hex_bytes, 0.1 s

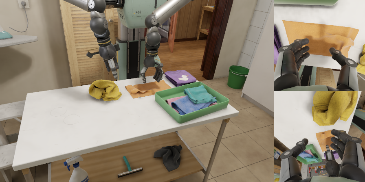R -100 414 877, 23 97 11, -25 -5 97, 64, tips 0 -42 145, 23 40 146, 0 40 146, -23 40 146. L 94 508 986, 2 100 2, -91 2 -42, 57, tips 0 38 145, 23 -37 146, 0 -36 146, -23 -36 146. Base. Camera 1374, 2 51 86, 100 -3 0

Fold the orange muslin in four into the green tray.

8008008008008008007C98008008008008008008008008008008008007FC80F83D8008008008B9800800800800800800800800800800800800800800800
